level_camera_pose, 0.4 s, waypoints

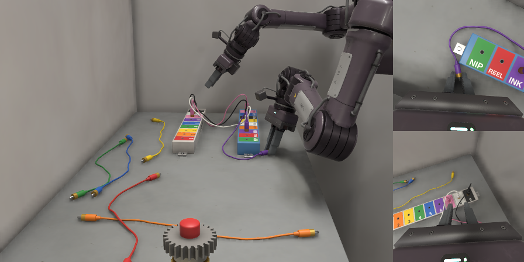R 45 285 1573, -57 79 23, 36 0 93, 27. L 209 422 1251, -30 95 -8, -24 1 97, 16. Base. Camera 437, 0 28 96, 100 1 0
R511571643443579523536500593027 L552606563470595492476501597016 B500500500

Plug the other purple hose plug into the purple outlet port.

R511571643443579522536500593027 L552601563470595493477500597000
